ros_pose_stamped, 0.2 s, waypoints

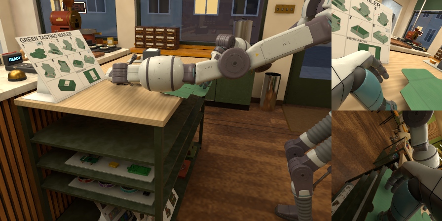R 625 30 875, 43 6 -90, 0 100 6, 62, tips 21 17 153, 30 99 154, 6 100 154. L 1019 197 891, -5 -81 -58, -98 16 -13, 62, tips 22 -17 153, 30 -99 154, 6 -99 155. Base. Camera 469 1294 1240, 26 -88 -39, -96 -29 1
right_pose: {position: {x: 0.6246, y: 0.0303, z: 0.8748}, orientation: {x: 0.005, y: 0.975, z: 0.031, w: 0.220}}
right_gripper: {position: 0.0621}
right_thumb: {thumb_x: 0.0205, thumb_y: 0.0169, thumb_z: 0.1535}
right_index: {index_x: 0.0297, index_y: 0.0991, index_z: 0.1544}
right_middle: {middle_x: 0.0060, middle_y: 0.0997, middle_z: 0.1543}
left_pose: {position: {x: 1.0194, y: 0.1966, z: 0.8911}, orientation: {x: 0.555, y: -0.696, z: 0.339, w: 0.306}}
left_gripper: {position: 0.0617}
left_thumb: {thumb_x: 0.0216, thumb_y: -0.0170, thumb_z: 0.1535}
left_index: {index_x: 0.0297, index_y: -0.0990, index_z: 0.1544}
left_middle: {middle_x: 0.0059, middle_y: -0.0992, middle_z: 0.1549}
base: {forward: 0.0000, left: 0.0000, turn_left: 0.000}

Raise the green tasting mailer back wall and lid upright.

right_pose: {position: {x: 0.6255, y: 0.0309, z: 0.8652}, orientation: {x: 0.005, y: 0.975, z: 0.031, w: 0.219}}
right_gripper: {position: 0.0623}
right_thumb: {thumb_x: 0.0208, thumb_y: 0.0162, thumb_z: 0.1536}
right_middle: {middle_x: 0.0060, middle_y: 0.0998, middle_z: 0.1543}
left_pose: {position: {x: 1.0186, y: 0.1821, z: 0.8910}, orientation: {x: 0.555, y: -0.695, z: 0.339, w: 0.306}}
left_thumb: {thumb_x: 0.0214, thumb_y: -0.0165, thumb_z: 0.1527}
left_middle: {middle_x: 0.0059, middle_y: -0.0984, middle_z: 0.1543}
base: {forward: -0.0001, left: 0.0001, turn_left: 0.000}
